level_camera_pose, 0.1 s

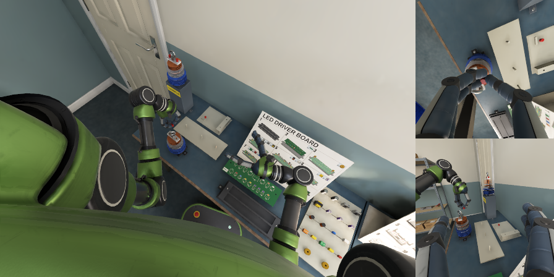R 140 628 295, -62 0 78, 78 0 62, 126, tips 0 -75 146, 12 74 147, -12 74 147. L -178 721 460, 0 100 1, 91 -1 42, 0, tips 0 9 144, 12 -4 144, -12 -12 147. Camera 925, 0 89 46, 100 0 0
R535657324438500578578500562126t500500500i500500500m500500500 L456680365500600501591499542000t500500500i500500500m500500500

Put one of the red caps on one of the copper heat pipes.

L451678359500600500591500541000t500495498m500509497
